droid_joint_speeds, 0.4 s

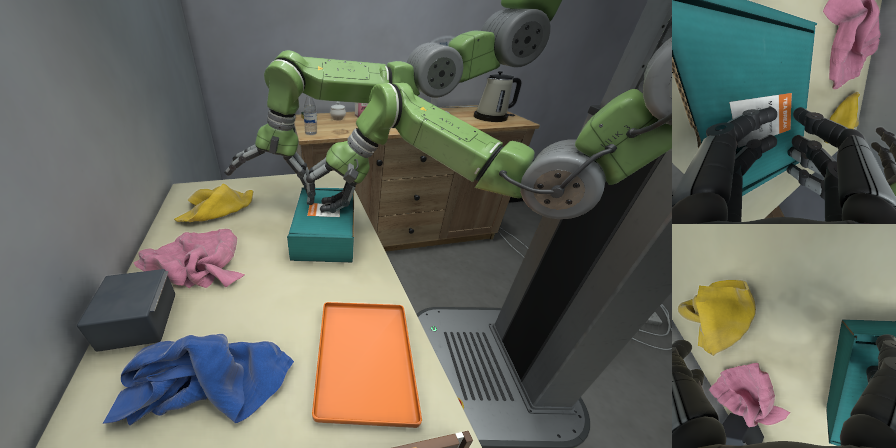R joints -9 13 45 37 148 97 -19, 648 -121 821, 26 -1 -97, -97 3 -26, 126, tips 19 -99 128, 18 100 130, -18 100 130, -18 -99 130. L joints -38 0 16 91 8 -95 -116, 523 -45 819, 56 -2 -83, 83 -3 56, 17, tips 19 18 146, 18 -16 146, -18 -16 146, -18 18 147. Torso joints 705. Base. Camera 473 572 1179, 2 -82 -57, -100 -2 0

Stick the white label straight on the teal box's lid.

[0.00, 0.00, 0.00, 0.00, 0.00, 0.00, 0.00, 0.00, 0.000, 0.000, 0.000, 0.000, 0.000, 0.000, 0.000, 0.003, 0.000, 0.000, 0.000, 0.000, -0.11, -0.19, 0.08, 0.19, 0.02, -0.16, 0.14, 0.82, 0.000, 0.000, 0.000, 0.000, -0.005, 0.002, 0.000, -0.004, 0.001, 0.000, 0.000, 0.000, 0.000, 0.000, 0.000, 0.000]
